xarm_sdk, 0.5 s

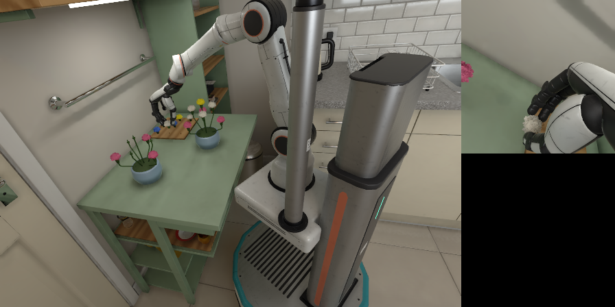R 662 158 143, 3 2 -100, 90 44 4, 29, tips 21 39 177, 34 88 179, 8 88 178, -14 61 80, -31 59 72. Base. Camera -313 560 633, 64 -50 -58, -67 -74 -11
arm.set_servo_cartesian([661.9, 158.0, 142.8, 178.0, -0.1, 116.1])
arm.set_gripper_position(178)
arm.move_thumb(21.2, 38.6, 176.7)
arm.move_index(34.1, 88.4, 178.7)
arm.move_middle(8.3, 88.5, 177.9)
arm.move_ring(-14.2, 60.8, 79.7)
arm.move_little(-31.1, 59.3, 72.1)
base.move(0.0, 0.0, 0.0)

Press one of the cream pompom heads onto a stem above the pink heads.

arm.set_servo_cartesian([599.8, 233.9, 215.0, 178.5, -0.2, 112.4])
arm.set_gripper_position(87)
arm.move_thumb(24.1, 66.5, 168.6)
arm.move_index(31.4, 72.7, 173.8)
arm.move_middle(8.0, 77.2, 173.7)
arm.move_ring(-14.4, 61.1, 79.6)
arm.move_little(-30.5, 59.3, 72.0)
